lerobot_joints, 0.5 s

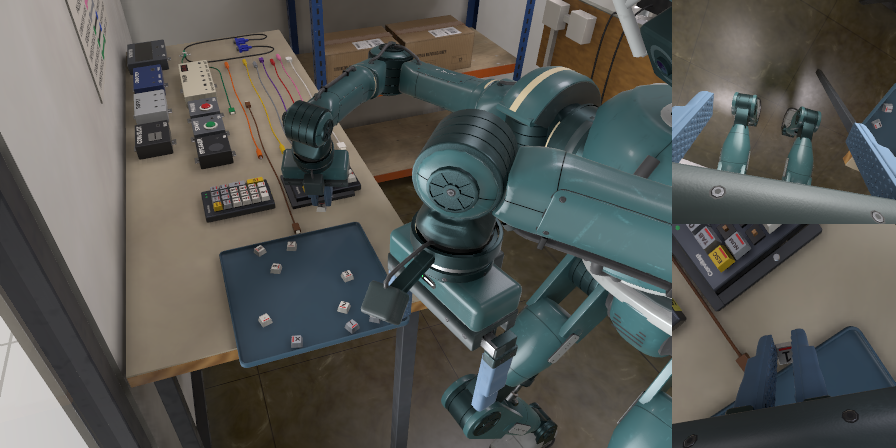R joints 85 81 -79 114 85 -115 -21, 337 -441 864, -21 -26 -94, -79 61 0, 14. L joints 125 13 -102 71 -57 98 -123, 479 41 1047, 0 0 -100, 0 -100 0, 110. Torso joints 255. Base. Camera 714 264 1465, -38 -67 -64, -85 53 -4
{"right_j1.pos": 85.3, "right_j2.pos": 80.8, "right_j3.pos": -79.1, "right_j4.pos": 113.8, "right_j5.pos": 85.1, "right_j6.pos": -114.6, "right_j7.pos": -21.0, "right_grip.pos": 13, "left_j1.pos": 124.8, "left_j2.pos": 13.0, "left_j3.pos": -101.5, "left_j4.pos": 71.0, "left_j5.pos": -57.1, "left_j6.pos": 98.3, "left_j7.pos": -122.9, "left_grip.pos": 100, "t1.pos": 254.6, "forward.pos": 0.0, "left.pos": 0.0, "turn_left.pos": 0.0}

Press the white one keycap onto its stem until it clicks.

{"right_j1.pos": 84.1, "right_j2.pos": 99.2, "right_j3.pos": -79.4, "right_j4.pos": 107.0, "right_j5.pos": 97.8, "right_j6.pos": -113.4, "right_j7.pos": 15.4, "right_grip.pos": 8, "left_j1.pos": 124.9, "left_j2.pos": 12.9, "left_j3.pos": -101.5, "left_j4.pos": 70.8, "left_j5.pos": -57.0, "left_j6.pos": 98.5, "left_j7.pos": -123.0, "left_grip.pos": 100, "t1.pos": 253.1, "forward.pos": -0.1, "left.pos": 0.0, "turn_left.pos": 0.0}
